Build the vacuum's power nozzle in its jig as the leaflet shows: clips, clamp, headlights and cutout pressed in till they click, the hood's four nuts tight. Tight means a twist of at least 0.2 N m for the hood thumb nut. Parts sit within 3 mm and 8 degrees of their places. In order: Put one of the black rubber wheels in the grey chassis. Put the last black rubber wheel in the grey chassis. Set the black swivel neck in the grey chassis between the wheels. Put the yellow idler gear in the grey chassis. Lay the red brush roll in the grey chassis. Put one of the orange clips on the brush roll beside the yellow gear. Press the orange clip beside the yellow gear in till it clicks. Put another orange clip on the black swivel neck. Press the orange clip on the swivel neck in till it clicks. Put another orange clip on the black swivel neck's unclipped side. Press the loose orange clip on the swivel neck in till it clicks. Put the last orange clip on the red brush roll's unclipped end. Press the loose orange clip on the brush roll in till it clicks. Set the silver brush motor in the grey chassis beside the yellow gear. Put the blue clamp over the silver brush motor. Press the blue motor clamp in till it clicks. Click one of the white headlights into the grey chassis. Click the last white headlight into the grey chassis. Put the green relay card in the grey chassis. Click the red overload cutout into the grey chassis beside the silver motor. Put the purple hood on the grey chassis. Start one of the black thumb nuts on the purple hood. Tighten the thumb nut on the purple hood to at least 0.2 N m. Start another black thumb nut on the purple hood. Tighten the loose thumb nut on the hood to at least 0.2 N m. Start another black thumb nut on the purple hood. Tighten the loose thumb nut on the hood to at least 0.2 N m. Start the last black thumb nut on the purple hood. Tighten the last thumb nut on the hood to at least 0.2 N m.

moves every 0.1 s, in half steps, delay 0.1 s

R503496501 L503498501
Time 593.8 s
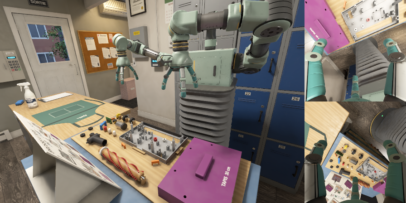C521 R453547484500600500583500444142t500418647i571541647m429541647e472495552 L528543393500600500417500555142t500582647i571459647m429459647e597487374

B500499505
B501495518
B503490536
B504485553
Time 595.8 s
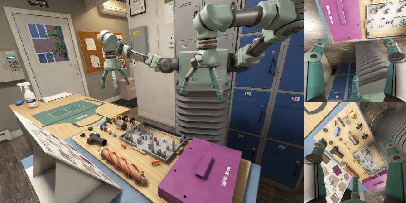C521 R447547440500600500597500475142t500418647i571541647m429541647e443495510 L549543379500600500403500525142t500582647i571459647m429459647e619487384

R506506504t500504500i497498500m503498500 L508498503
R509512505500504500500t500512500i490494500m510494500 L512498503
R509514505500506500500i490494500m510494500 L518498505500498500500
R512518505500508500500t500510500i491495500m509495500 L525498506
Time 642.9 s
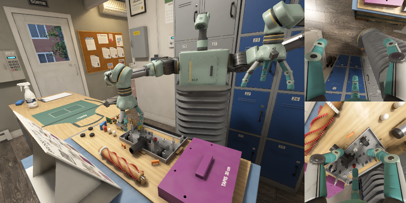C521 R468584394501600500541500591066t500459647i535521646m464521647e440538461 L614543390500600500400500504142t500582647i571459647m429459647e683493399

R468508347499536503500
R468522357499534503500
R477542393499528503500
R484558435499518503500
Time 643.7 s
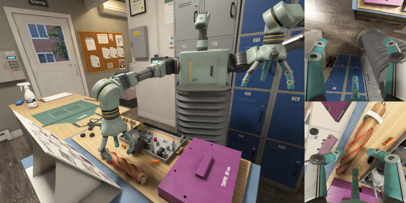C521 R461593362500600500563499578066t500459647i535521646m464521647e456540433 L614543391500600500400500504142t500582647i571459647m429459647e683493399

hold
hold
hold
R501516502
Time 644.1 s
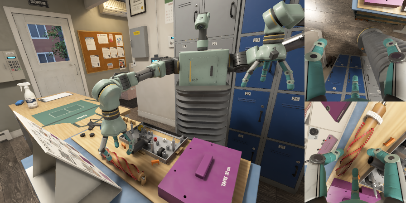C521 R461594362500600500563500578066t500459647i535521646m464521647e456541433 L614543390500600500400500504142t500582647i571459647m429459647e683493399

R501534502
R501550502
R501548502
R501538502
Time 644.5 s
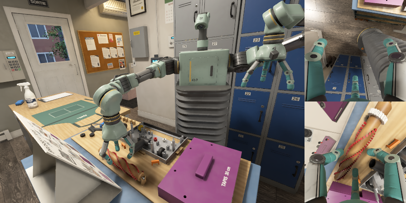C521 R461600362500600500563500578066t500459647i535521646m464521647e456543433 L614543391500600500400500504142t500582647i571459647m429459647e683493399

R501526502
hold
hold
hold
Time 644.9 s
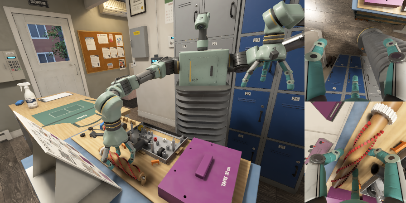C521 R461604362500600500563500578067t500459647i536521646m464521647e457547433 L614543391500600500400500504142t500582647i571459647m429459647e683493399

Rt500505499i497497500
hold
Rt500505500i496497500
Rt500504500i496497500
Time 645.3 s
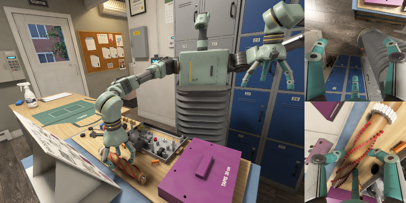C521 R461604362500600500563500578063t500463646i534520646m464521647e457547433 L614543391500600500400500504142t500582647i571459647m429459647e683493399

Rt500504500
Rt500505500i496497500
Rt500504500i496497500
Rt500499500
Rt500499500i496496500
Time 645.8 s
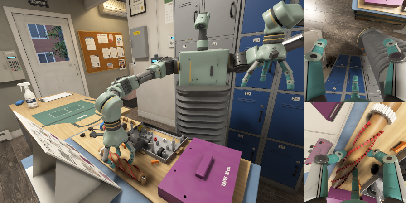C521 R461604362500600500563500577058t500468647i531520647m464521647e457547433 L614543391500600500400500504142t500582647i571459647m429459647e683493399

hold
Ri496495500
Ri495495499
hold
R501498502i495495499
Ri495495499
hold
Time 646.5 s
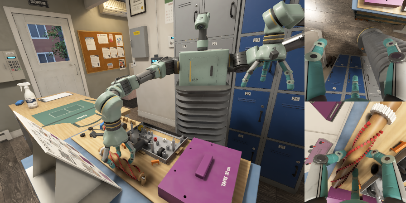C521 R461604362500600500563500577056t500467647i528519647m464521647e457547433 L614543391500600500400500504142t500582647i571459647m429459647e683493399

Ri495494499
hold
Ri495494499
hold
Ri495494499
Ri495494499
Ri495494499
Ri494493499
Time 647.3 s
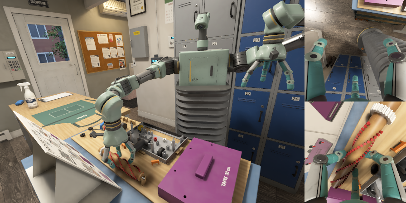C521 R461604362500600500563500577055t500466647i526518648m464521647e457547433 L614543391500600500400500504142t500582647i571459647m429459647e683493399

hold
Ri494493499
Ri493492498
hold
Ri493492498
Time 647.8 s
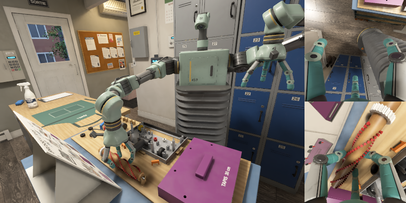C521 R461604362500600500563500577054t500466647i523518648m464521647e457547433 L614543391500600500400500504142t500582647i571459647m429459647e683493399

hold
Ri493492498
Ri493491498
hold
Ri493491498
Ri493491498
Ri492490498
hold
Ri492490497
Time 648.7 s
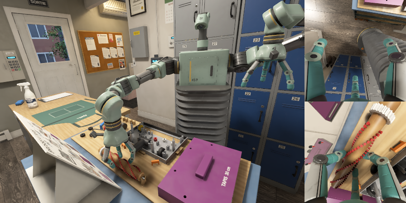C521 R461604362500600500563500577052t500466647i520517649m464521647e457547433 L614543391500600500400500504142t500582647i571459647m429459647e683493399

Ri491489497
Ri491489497
hold
Ri491488497
Ri491488497
Ri490488497
Ri490487496
Ri489487496
